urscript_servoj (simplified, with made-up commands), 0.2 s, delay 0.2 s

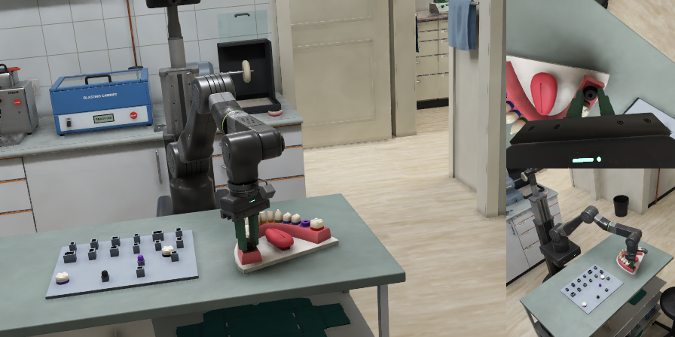R joints -16 59 33 0 88 -22, 754 129 938, 0 0 -100, 61 -79 0, 26. Torso joints 377. Base. Camera 2191 44 1567, -95 7 -30, 10 99 -8
servoj([-0.2778, 1.0251, 0.5746, -0.0047, 1.5401, -0.3810])
rq_move(194)
set_torso([0.377])
set_base([0.000, 0.000, 0.0000])

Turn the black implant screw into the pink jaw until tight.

servoj([-0.2768, 1.0290, 0.5659, -0.0034, 1.5496, 0.1685])
rq_move(215)
set_base([0.000, 0.000, 0.0004])
